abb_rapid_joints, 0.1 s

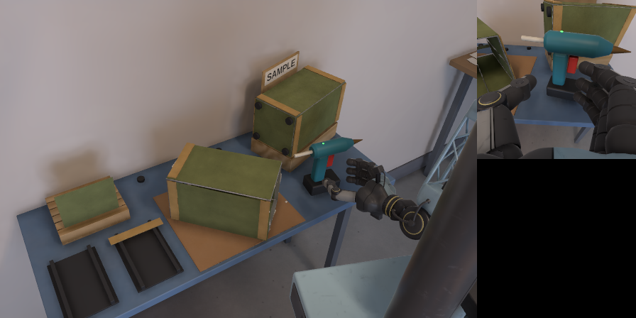R joints 42 64 12 139 128 80 -114, 600 -61 127, 90 37 -24, 38 -93 0, 68, tips 0 -47 176, 30 45 178, 0 44 178, -30 45 178. Torso joints 572. Base. Camera -243 426 986, 74 -16 -65, -19 -98 3
MoveAbsJ [42.3,63.8,11.6,139.0,127.9,80.2,-114.5], vmax, fine, tool0;
g_MoveTo 68.1;
Set_thumb [0.0,-46.9,175.6];
Set_index [30.3,44.7,177.9];
Set_middle [0.0,44.4,177.9];
Set_ring [-30.3,44.8,177.8];
Set_torso [571.8];
Set_base [0.0,0.0,0.0];

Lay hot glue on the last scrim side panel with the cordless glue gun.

MoveAbsJ [43.0,71.6,14.2,138.0,132.9,90.0,-120.9], vmax, fine, tool0;
g_MoveTo 68.5;
Set_thumb [0.0,-47.3,175.7];
Set_index [30.3,44.4,177.9];
Set_middle [0.0,44.5,177.7];
Set_ring [-30.3,44.6,177.8];
Set_base [-0.1,0.0,0.0];
